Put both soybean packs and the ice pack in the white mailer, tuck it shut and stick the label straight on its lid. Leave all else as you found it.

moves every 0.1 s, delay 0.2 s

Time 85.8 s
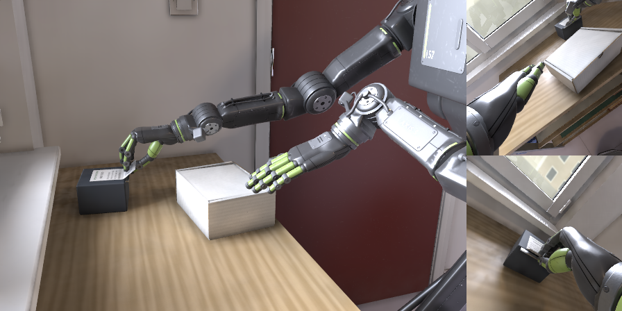C518 R435594510448585491416447486000t515542624i521554625m504555625r488553621l472552609e551554542 L530588455488598514599510513030t556396574i526356597m505347602r482355598l461377585e590559382

R501495500
R500493500
R499490500
R498486500500500501500
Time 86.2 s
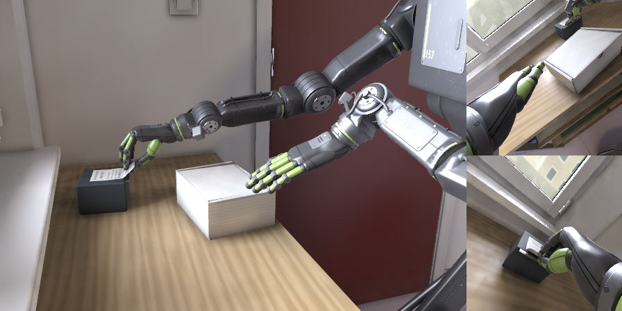C518 R434593510448585492416447486000t515542623i521554625m504555625r488551621l472551609e551554542 L530588455488598514599510513030t556396574i526356597m505347602r482355598l461377585e590559382

R496483500499500503500
R496479500499500505500
R497474499499500508500
R502471499498500510500
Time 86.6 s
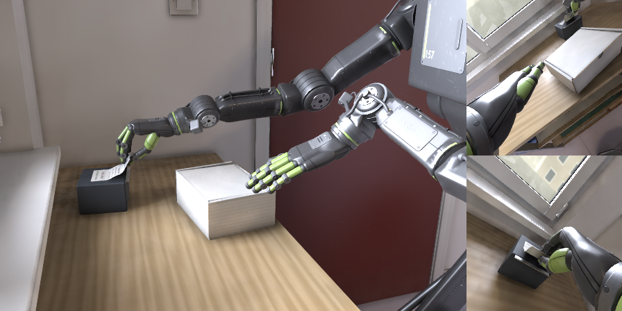C518 R432587510446583491418445487000t515543623i521554625m504555625r488550620l472551609e550553543 L530588455488598514599510513030t556396574i526356597m505347602r482355598l461377585e590559382

R512469500497499512500e514516510
R523469501498499512500e522523516
R535474498498498509500e527527516
R543483491498496506500e530526515
